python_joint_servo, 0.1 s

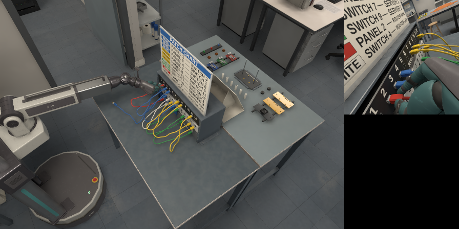R joints 22 86 171 -59 -36 140, 806 -392 208, 87 -22 -43, -25 -97 -2, 0, tips 13 44 119, 16 65 123, 7 32 70, -8 29 64, -17 31 56. Torso joints 704. Base. Camera 28 -1194 1400, 44 40 -80, 67 -74 0
arm.servo_j([0.377, 1.509, 0.171, -1.022, -0.630, 2.448])
arm.gripper.move(0.000)
arm.move_thumb(0.013, 0.044, 0.119)
arm.move_index(0.016, 0.065, 0.123)
arm.move_middle(0.007, 0.032, 0.070)
arm.move_ring(-0.008, 0.029, 0.064)
arm.move_little(-0.017, 0.031, 0.056)
torso.move(0.704)
base.move(0.000, 0.000, 0.000)

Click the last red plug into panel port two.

arm.servo_j([0.380, 1.509, 0.169, -1.023, -0.632, 2.446])
arm.move_thumb(0.017, 0.047, 0.116)
arm.move_index(0.018, 0.048, 0.117)
arm.move_middle(0.007, 0.033, 0.076)
arm.move_ring(-0.009, 0.030, 0.073)
arm.move_little(-0.016, 0.030, 0.063)
